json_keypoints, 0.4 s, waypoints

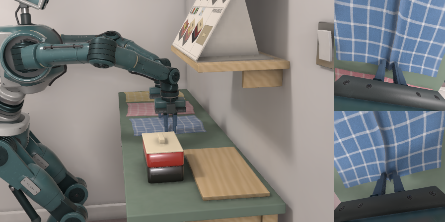R 541 -239 814, 1 7 -100, 100 -7 0, 19. L 552 -15 814, 0 -7 -100, -100 7 0, 19. Base. Camera 272 -1786 1281, 16 96 -24, 99 -17 -2
{"right": {"points": [539.9, -246.8, 933.9, 521.6, -237.2, 814.1, 560.5, -239.9, 814.3]}, "left": {"points": [552.0, -6.0, 933.9, 532.0, -13.6, 814.2, 571.4, -16.3, 814.3]}, "base": [0.0, 0.0, 0.000]}

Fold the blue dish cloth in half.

{"right": {"points": [539.9, -247.9, 932.1, 524.5, -238.1, 812.3, 557.5, -240.3, 812.5]}, "left": {"points": [553.3, -6.1, 932.9, 535.6, -13.7, 813.3, 569.0, -16.1, 813.1]}}
